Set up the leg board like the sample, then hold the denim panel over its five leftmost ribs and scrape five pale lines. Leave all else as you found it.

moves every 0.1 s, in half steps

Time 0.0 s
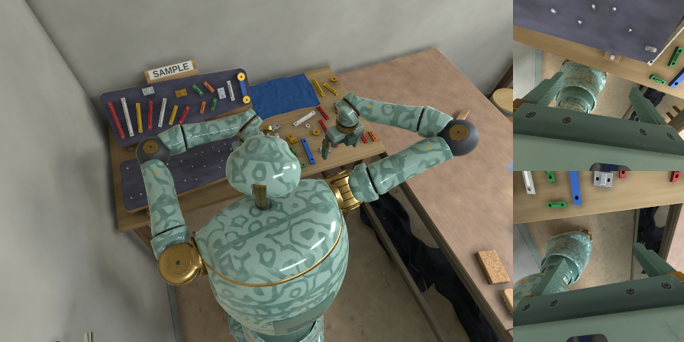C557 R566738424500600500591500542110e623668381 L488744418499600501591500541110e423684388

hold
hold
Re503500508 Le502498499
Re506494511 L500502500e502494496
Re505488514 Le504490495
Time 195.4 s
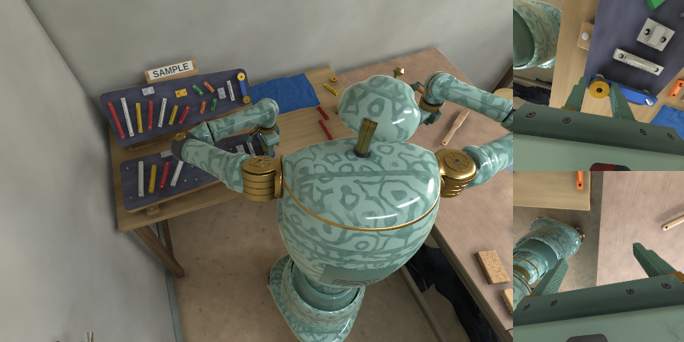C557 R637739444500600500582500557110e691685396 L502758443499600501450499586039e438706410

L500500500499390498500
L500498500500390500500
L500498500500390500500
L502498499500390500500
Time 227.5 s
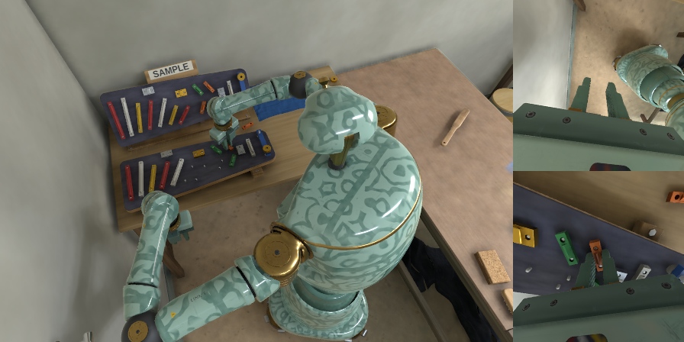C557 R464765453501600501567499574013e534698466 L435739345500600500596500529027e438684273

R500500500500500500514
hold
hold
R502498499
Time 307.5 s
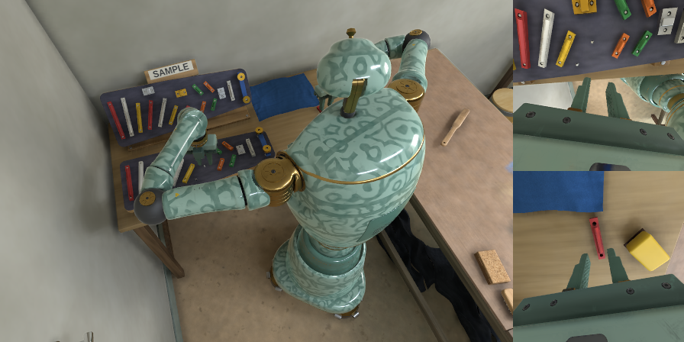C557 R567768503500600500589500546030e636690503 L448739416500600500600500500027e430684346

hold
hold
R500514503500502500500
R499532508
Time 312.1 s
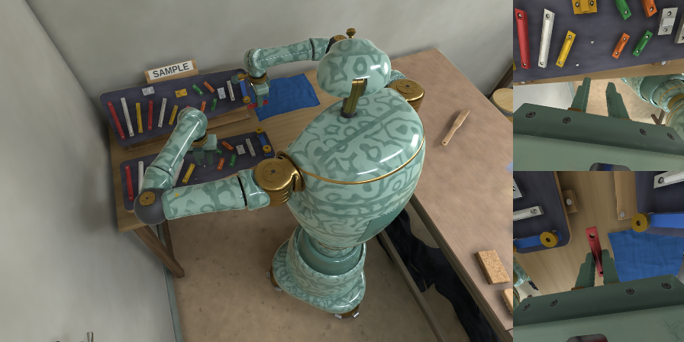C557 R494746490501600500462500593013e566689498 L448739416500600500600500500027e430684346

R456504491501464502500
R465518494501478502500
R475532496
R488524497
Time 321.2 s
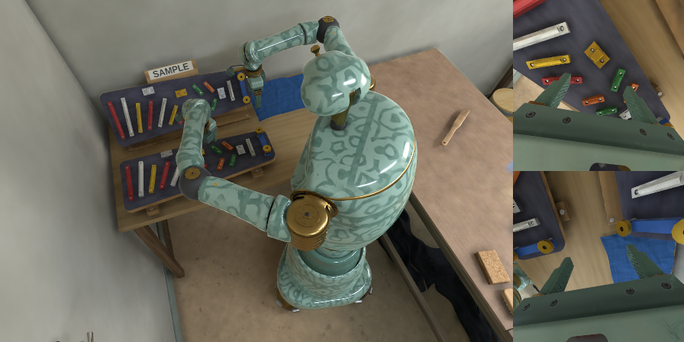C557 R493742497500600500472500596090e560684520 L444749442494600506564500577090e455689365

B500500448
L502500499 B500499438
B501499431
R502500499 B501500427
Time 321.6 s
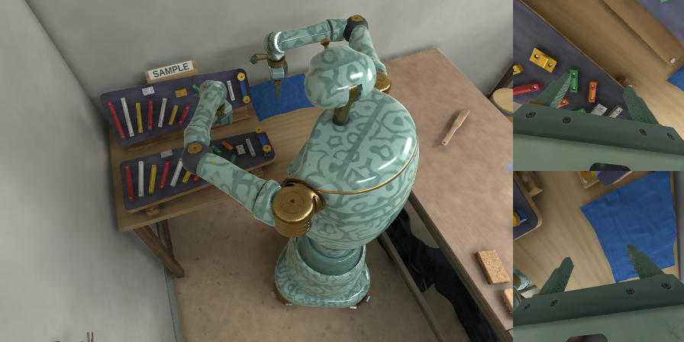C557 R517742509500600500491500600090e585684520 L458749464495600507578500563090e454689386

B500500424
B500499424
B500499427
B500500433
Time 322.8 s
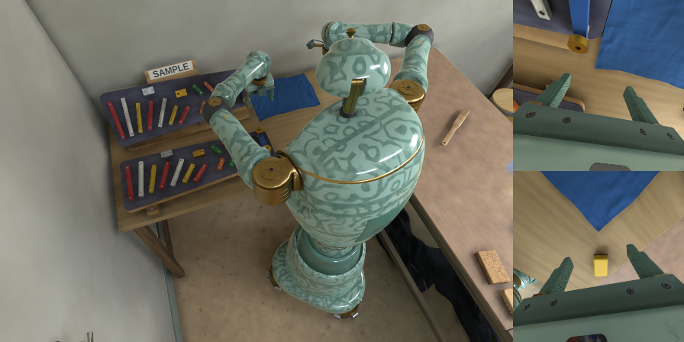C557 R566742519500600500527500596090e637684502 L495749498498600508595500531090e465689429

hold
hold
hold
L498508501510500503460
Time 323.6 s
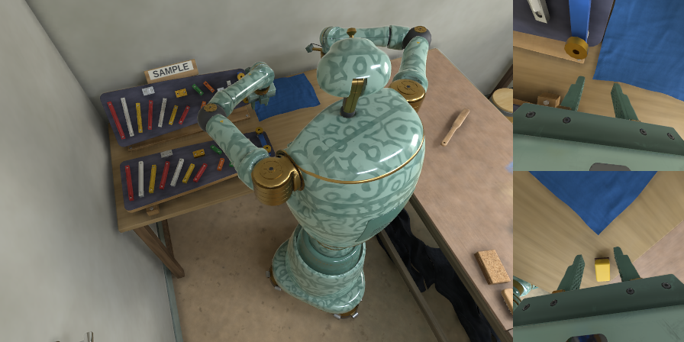C557 R565750520500600500535500594050e636686503 L494757500490596528594500533046e461692426

R489588508500524497500 L496538508532496513500
R490588507500520497500 L498542507527498510500
R494578505502514499500 L498548504520498507500
R497570502 L501554502
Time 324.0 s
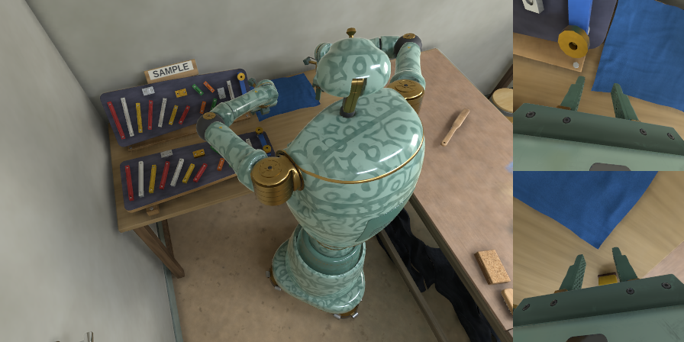C557 R563768521502600500546499589046e631694504 L494766501483588544594501535046e459699423

R500562500 L503556500
R500546500 L500548500
R500532500 L499534498
R500524500 L500526497
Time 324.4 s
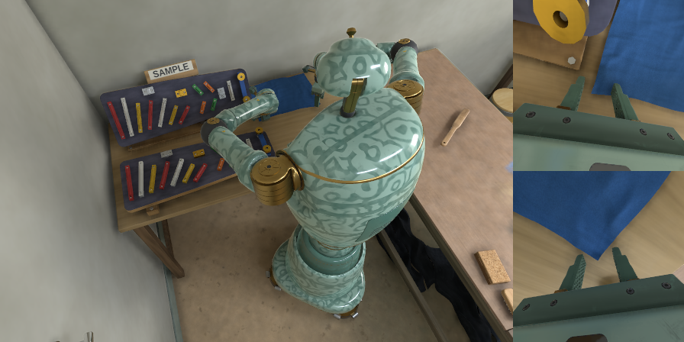C557 R563778521502600500546499589046e629699504 L494776502483588544594501535046e461706423

R500522497 L500522497
R500512500 L500512500
R500504500 L499510498
hold
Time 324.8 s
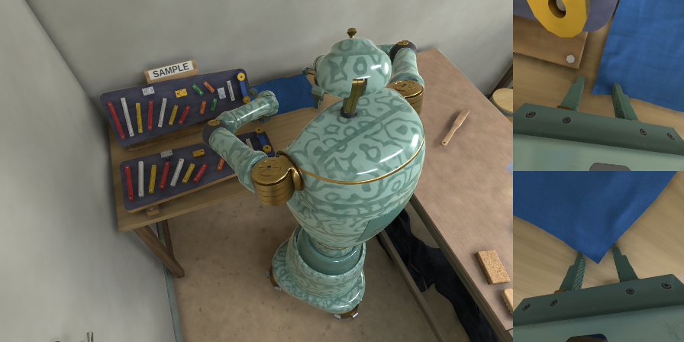C557 R563780521502600501546499589046e629701504 L494777502483588545594500535046e461707422

R500500500500500500460 L499508498498500501460
R500500500500500500460 L499508498498500501460
R500500500500500500490 L499508498498500501466
R501500502500500500495 L495510496
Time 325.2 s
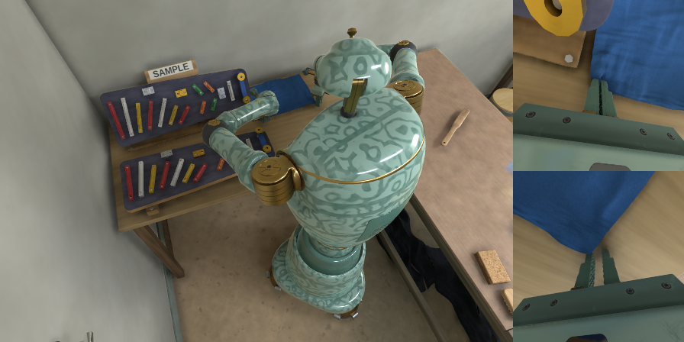C557 R563780521502600501546499589018e629701504 L495777502484588545594499535002e461708423

hold
hold
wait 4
R497498500
hold
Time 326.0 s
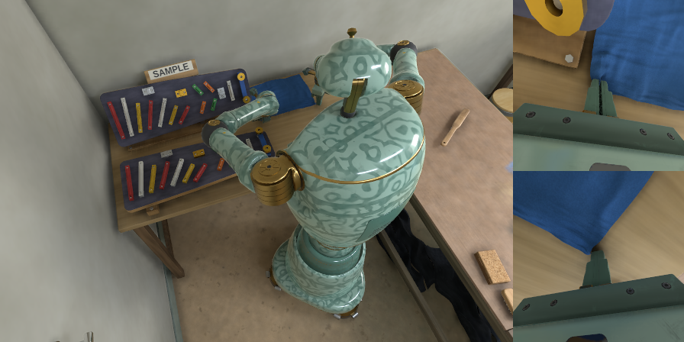C557 R563780521502600501546499589000e629701504 L495777502484588545594500535002e461708422

hold
R498500501
hold
R500498500
R500488500
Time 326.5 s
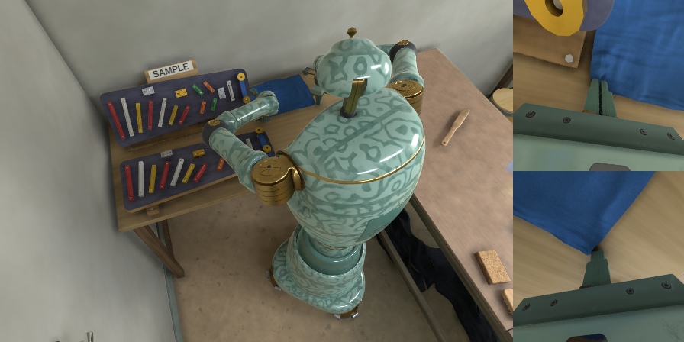C557 R563780521502600500546499589000e629701504 L495777502484588545594500535002e461708422

R497478500500500500540
R489474498500500500540
R479478498500500500533
R473488500
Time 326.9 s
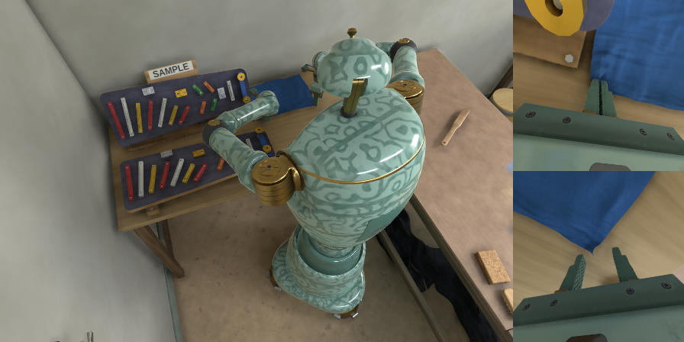C557 R562776521501600501546499589046e628699504 L495777502484588545594500535002e461708422

R474498499
R483502500
hold
hold
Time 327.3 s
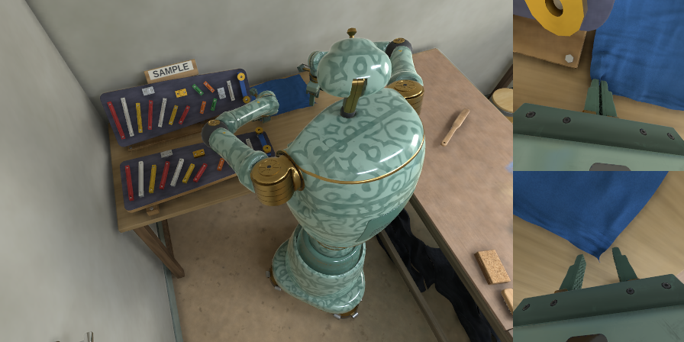C557 R557775521502600501546499589046e625699505 L495777502484588545594500535002e461708422

hold
R501512502
R505524504
R505526504 L496510498
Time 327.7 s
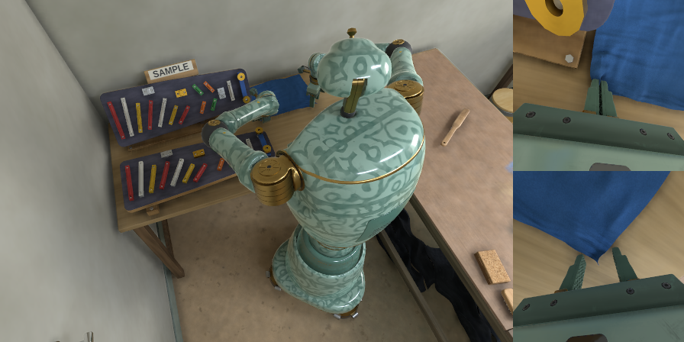C557 R558778521502600500546499589046e625700505 L495777502484588545594500535002e461708422

R502520503
R498512501
hold
hold
R500504500499500498460
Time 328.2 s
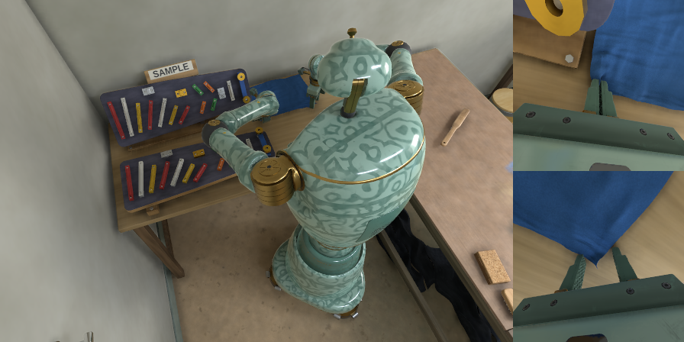C557 R558780521501600500546499589046e624702505 L495777502483588545594500535002e461708422

R500504500499500498460
R501502502502500499490
R504502502502500499495
hold
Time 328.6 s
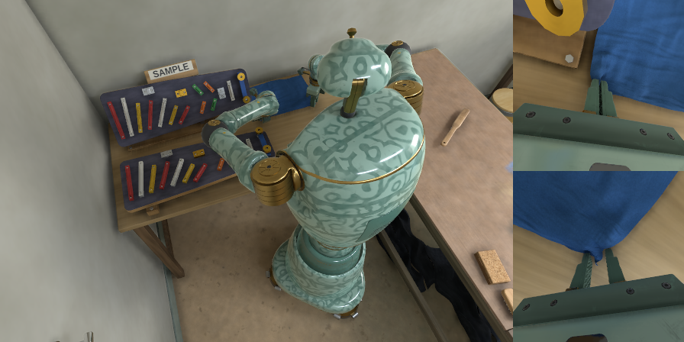C557 R558780521501600500546499589012e624702505 L495777502484588545594500535002e461708422

hold
hold
hold
R502486499 L494494495496502501500
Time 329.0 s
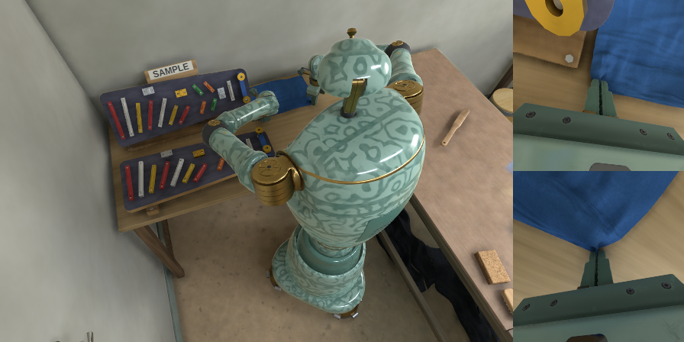C557 R558780521501600500546499589002e624702505 L495777502484588545594500535002e461708422

R499466498 L492474493493504500500e488474501
R495438494 L493442490493506500500e482456499
R494418489 L491420484492506499500e476444495
R493408488 L488408481490508497500
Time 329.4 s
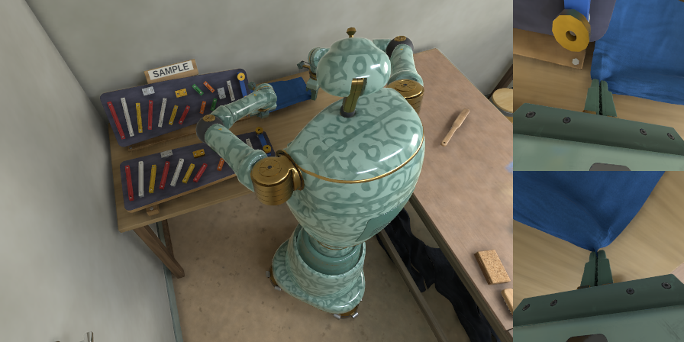C557 R557768520501600501546499589002e625696505 L494767500486590542595500531002e457700422

R490408487 L487408480488510497500
R485408484 L486408475486510498500
R484406482500498500500 L486408471486510498500
R482406479 L483408468486512498500
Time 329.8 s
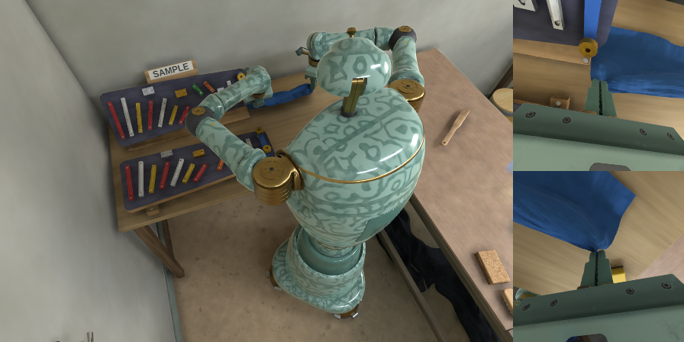C557 R553749517501600501546499589002e625687506 L491748495491593535597500524002e452687419

R478408477 L482410463486512498500
R476410475 L480410460486512498500
R475412474499498498500 L479412458484512499500
R474412472 L479412456484512499500
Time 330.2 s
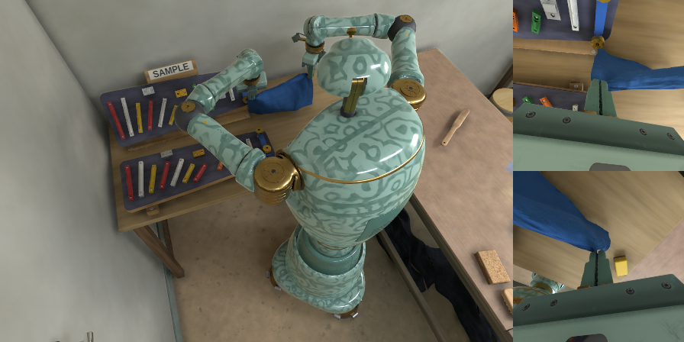C557 R548730512501600500545499589002e620676507 L487729487496596526599500516002e448675414

R470414470 L477414452484512499500
R465418466 L475418446484514499500
R462424463500498500500 L471424442484514499500
R457432460 L467432432483514500500
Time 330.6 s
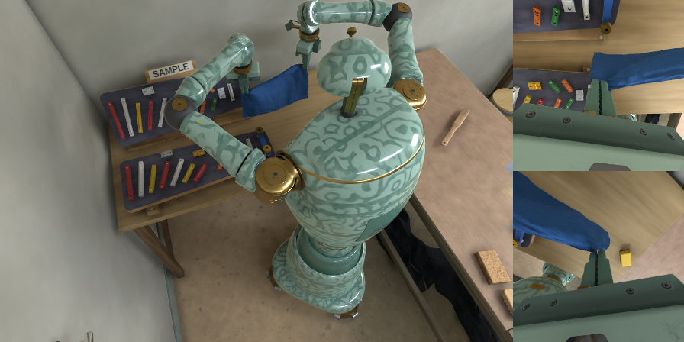C557 R540713505501600500544500590002e613665506 L482713476499599516600500507002e444665407

R454440455 L465440426482514499500
R451448452 L464450422482516499500
R451456454 L464458425483514500500
R461468464500498500500 L470468440487510502500
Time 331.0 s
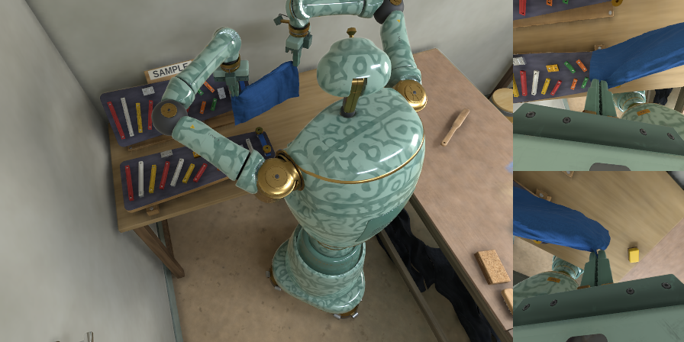C557 R531703497500600500544500590002e602655503 L476703463501600506600499498002e440657396

R476478475 L482478459490508503500
R489490488 L490488477
hold
hold
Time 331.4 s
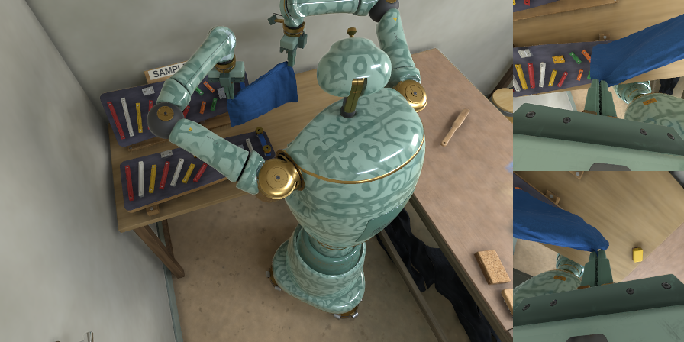C557 R526699492500600500543500590002e598653502 L473699456500600501600500494002e440655392

R503498500
hold
hold
hold
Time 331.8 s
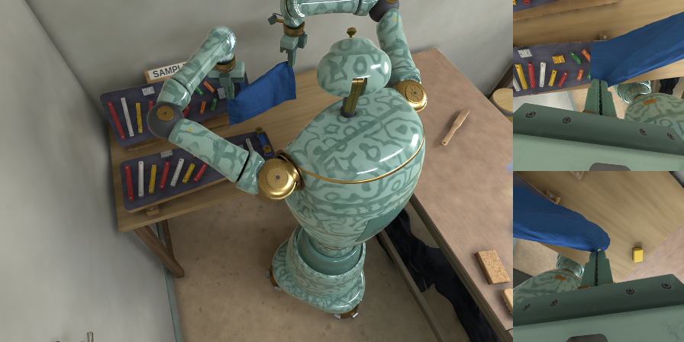C557 R526699492500600500543500590002e598653502 L473699456500600501600500494002e440655392

hold
hold
hold
hold
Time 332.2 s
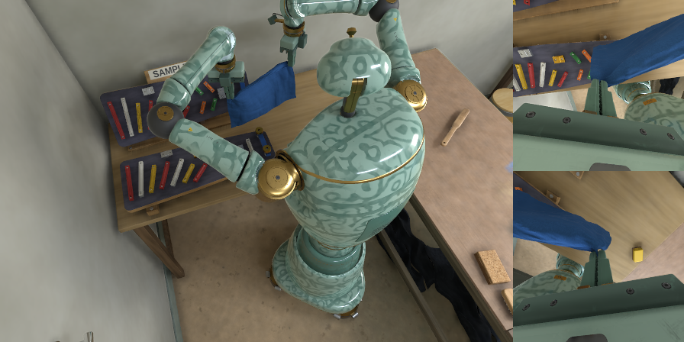C557 R526699492500600499543500590002e598653502 L473699456500600501600500494002e440655392

hold
hold
hold
hold
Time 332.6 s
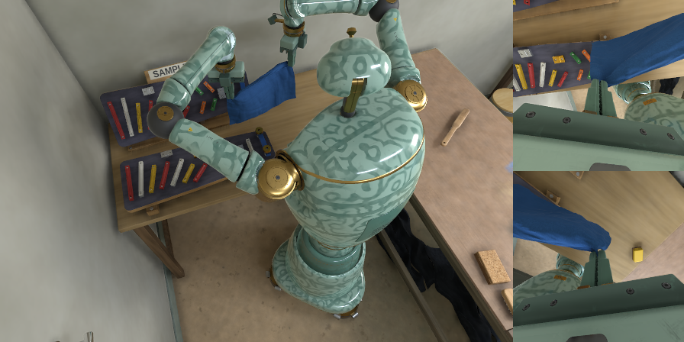C557 R526699492500600499543500590002e598653502 L473699456500600501600500494002e440655392

hold
hold
hold
hold
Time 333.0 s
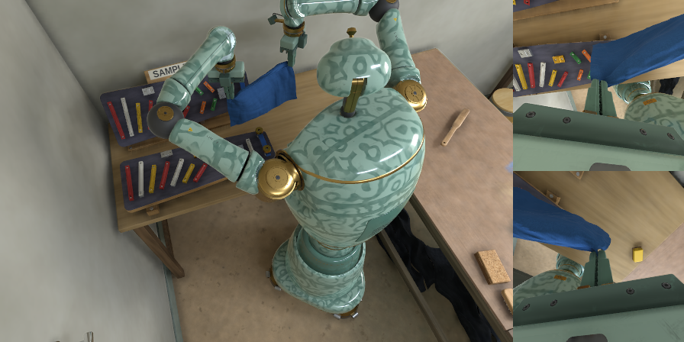C557 R526699492500600499543500590002e598653502 L473699456500600501600500494002e440655392

hold
hold
hold
hold
